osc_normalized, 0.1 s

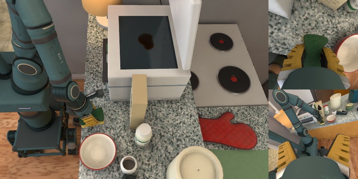R 360 -87 436, -28 86 -43, 95 18 -27, 87. L 280 421 54, 8 34 -94, 98 16 14, 38. Camera 636 525 893, -49 8 -87, 6 100 5

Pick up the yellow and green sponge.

[0.000, 0.000, 0.000, 0.000, 0.000, 0.000, -1.00, -0.017, -0.032, 0.137, 0.000, 0.000, 0.000, 0.24]
